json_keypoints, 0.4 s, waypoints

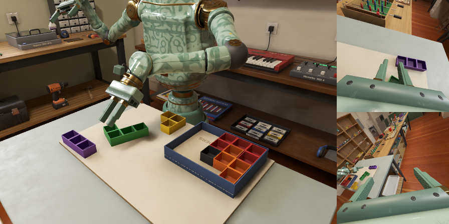R 435 -410 1135, 79 45 -42, 39 -89 -23, 110. L 675 259 916, 78 2 -62, 2 -100 -1, 28. Camera 1000 815 1275, -64 -60 -48, -67 74 -3
{"right": {"points": [340.3, -464.0, 1185.6, 410.0, -352.1, 1150.2, 460.0, -468.2, 1120.2]}, "left": {"points": [581.0, 257.0, 990.0, 675.5, 235.2, 915.4, 674.7, 282.8, 915.7]}}

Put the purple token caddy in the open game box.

{"right": {"points": [340.2, -464.3, 1185.3, 409.9, -352.3, 1150.2, 460.1, -468.4, 1120.1]}, "left": {"points": [648.2, 189.8, 975.5, 725.9, 168.0, 883.5, 724.8, 215.6, 883.6]}}
